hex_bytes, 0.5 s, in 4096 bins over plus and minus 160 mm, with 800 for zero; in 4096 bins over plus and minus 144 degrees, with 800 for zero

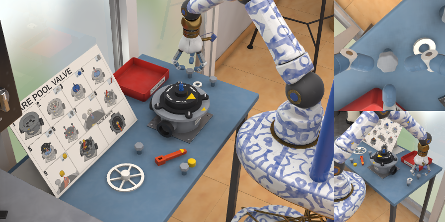R 87 1148 1615, 1 100 0, -18 1 -98, 41, tips 0 -29 133, 24 14 132, -24 14 132. Base. Camera 1195, 0 64 76, 100 0 0

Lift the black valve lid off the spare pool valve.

816B2A4927FF7FE8C2A7A8007ED80781380D8067ED807807800800800
